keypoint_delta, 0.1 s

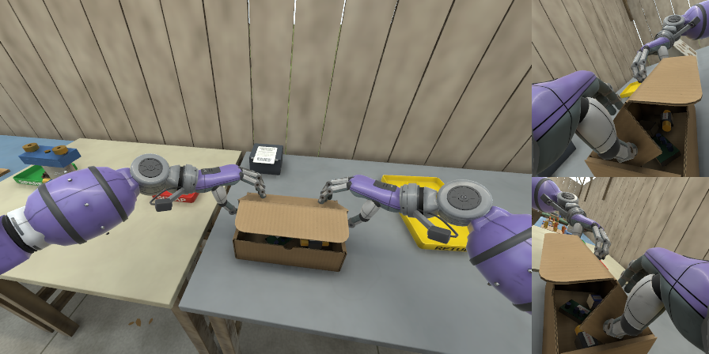R 159 366 347, -53 83 17, -62 -52 59, 55, tips 15 11 124, 21 82 125, 4 80 125, -13 76 121. L -39 365 376, 56 83 1, -76 52 -40, 56, tips 15 -11 124, 21 -82 125, 4 -82 125, -12 -83 122. Base. Head 8 37. Camera 1282, 0 61 79, 100 0 0

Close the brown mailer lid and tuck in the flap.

R505489502499499499506506497t500502500i500499500m500499500r500501500 L494505498515494507504492503t500498500i500501499m500500500r500499500
